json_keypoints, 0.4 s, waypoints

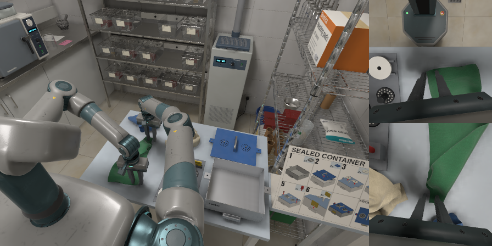R 709 111 17, 0 0 -100, -1 100 0, 28. L 427 69 16, 0 0 -100, -15 99 0, 30. Base. Camera -52 -285 912, 71 19 -68, 27 -96 2
{"right": {"points": [709.1, 111.0, 137.4, 709.1, 86.5, 17.5, 708.5, 134.6, 17.4]}, "left": {"points": [426.8, 69.8, 135.7, 422.8, 94.3, 15.6, 430.4, 44.5, 15.7]}, "base": [0.0, 0.0, 0.000]}

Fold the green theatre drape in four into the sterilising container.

{"right": {"points": [708.5, 111.1, 133.8, 708.6, 86.5, 13.9, 708.0, 134.6, 13.7]}, "left": {"points": [426.8, 69.5, 131.6, 422.9, 94.0, 11.5, 430.4, 44.2, 11.6]}, "base": [0.0, -0.2, 0.000]}
